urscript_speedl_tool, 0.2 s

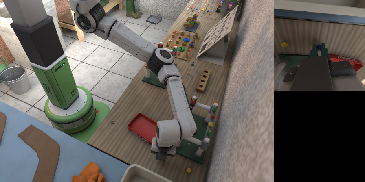R 112 796 332, 0 100 0, -98 0 19, 17. Base. Camera 837, 1 74 68, 100 -1 0

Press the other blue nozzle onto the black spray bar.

speedl(in_tool([-0.041, 0.006, -0.202, 0.00, 0.00, 0.00]), a=5)
rq_move(255)
set_base([0.000, 0.000, 0.00])
